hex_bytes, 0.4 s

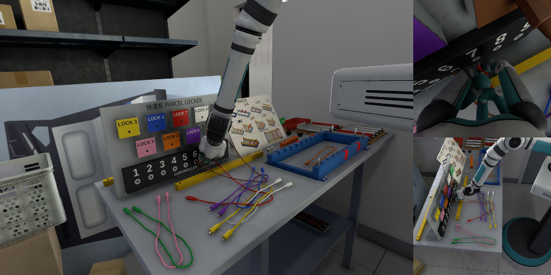R -10 326 839, -17 74 65, 66 57 -49, 23, tips 0 15 124, 12 -1 146, -14 -20 77, 12 -15 99, -11 0 145. Base. Camera 386, -2 27 96, 100 7 0

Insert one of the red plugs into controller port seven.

7F87A2841800800800CE3800800800800800800800800800800800800800800800800800800
